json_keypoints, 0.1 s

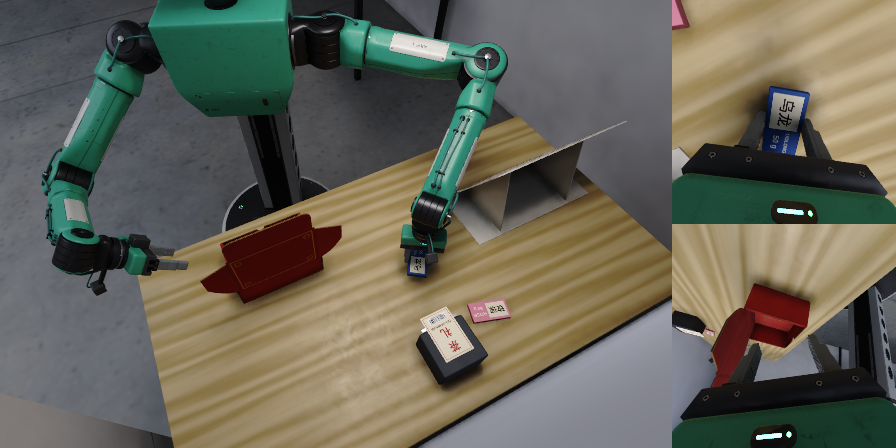R 576 -129 963, -29 62 -73, -66 -68 -32, 68. L 524 482 820, 8 -1 -100, -20 -98 -1, 51. Base. Camera 1037 275 1777, -56 -1 -83, 2 100 -3
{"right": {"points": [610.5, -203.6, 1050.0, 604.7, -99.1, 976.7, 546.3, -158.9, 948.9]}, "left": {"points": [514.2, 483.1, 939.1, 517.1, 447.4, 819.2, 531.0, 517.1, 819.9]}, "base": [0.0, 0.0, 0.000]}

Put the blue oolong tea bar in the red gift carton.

{"right": {"points": [609.9, -203.9, 1050.2, 604.2, -99.2, 977.0, 545.8, -159.0, 949.1]}, "left": {"points": [487.3, 442.5, 970.2, 491.9, 410.1, 850.4, 502.3, 473.5, 850.9]}}
